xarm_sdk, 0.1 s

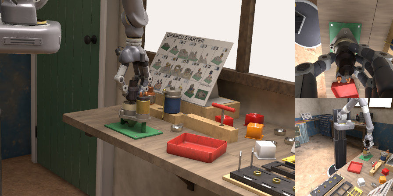R 436 257 961, 0 0 -100, 85 52 0, 45, tips 0 -31 175, 30 19 176, 0 37 179, -30 21 177. Base. Camera 200 -1597 1382, 15 96 -23, 99 -15 5
arm.set_servo_cartesian([435.6, 256.8, 961.1, -179.8, 0.0, 121.4])
arm.set_gripper_position(251)
arm.move_thumb(0.0, -31.3, 175.3)
arm.move_index(30.3, 18.8, 176.0)
arm.move_middle(0.0, 37.0, 179.0)
arm.move_ring(-30.3, 20.7, 176.9)
base.move(0.0, 0.0, 0.0)

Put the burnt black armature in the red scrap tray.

arm.set_servo_cartesian([436.1, 257.1, 961.2, -179.8, 0.1, 121.4])
arm.set_gripper_position(167)
arm.move_thumb(0.0, -11.5, 169.1)
arm.move_index(30.3, 15.2, 175.0)
arm.move_middle(0.0, 17.7, 174.5)
arm.move_ring(-30.3, 14.3, 174.9)
base.move(0.0, 0.1, 0.0)
